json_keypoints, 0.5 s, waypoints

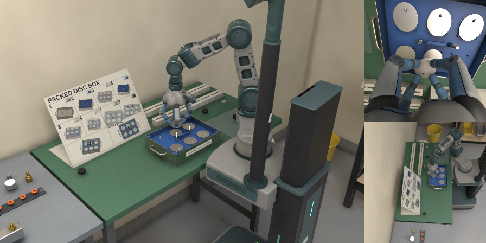R 427 58 88, 0 -1 -100, 68 74 -1, 37, tips 0 -28 156, 28 0 156, 0 27 156, -27 0 156. Base. Camera -650 1221 1022, 57 -64 -51, -74 -67 0
{"arm": {"points": [427.8, 58.4, 208.3, 408.1, 36.9, 88.5, 446.5, 78.6, 88.1], "thumb": [0.0, -28.3, 155.9], "index": [28.1, 0.0, 156.3], "middle": [0.0, 27.4, 155.9], "ring": [-27.5, 0.0, 156.0]}, "base": [0.0, 0.0, 0.000]}

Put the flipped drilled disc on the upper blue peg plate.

{"arm": {"points": [417.7, 150.9, 201.2, 405.8, 133.5, 81.2, 428.7, 168.7, 81.2], "thumb": [0.0, -25.4, 154.9], "index": [20.8, 0.0, 153.8], "middle": [0.0, 20.1, 153.2], "ring": [-19.6, 0.0, 153.2]}}
